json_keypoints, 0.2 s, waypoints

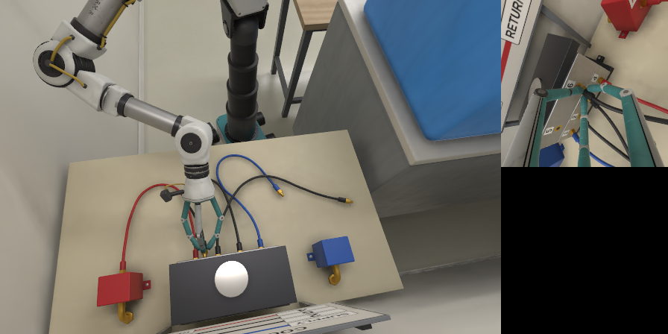R 614 -401 982, 71 -28 -65, -60 24 -76, 12, tips 0 -9 198, 12 6 199, -12 6 199. Base. Camera 731 -354 1716, -35 21 -91, 42 90 5
{"arm": {"points": [528.4, -367.6, 1059.2, 623.4, -404.4, 993.8, 604.4, -396.9, 969.6], "thumb": [0.0, -9.2, 197.8], "index": [12.4, 6.0, 198.9], "middle": [-12.4, 6.1, 199.2]}, "base": [0.0, 0.0, 0.000]}

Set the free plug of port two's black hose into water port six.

{"arm": {"points": [531.8, -373.7, 1061.3, 624.6, -403.6, 990.7, 612.2, -399.6, 975.5], "thumb": [0.0, -7.5, 197.4], "index": [5.1, 4.1, 196.5], "middle": [-3.5, 2.0, 196.2]}}
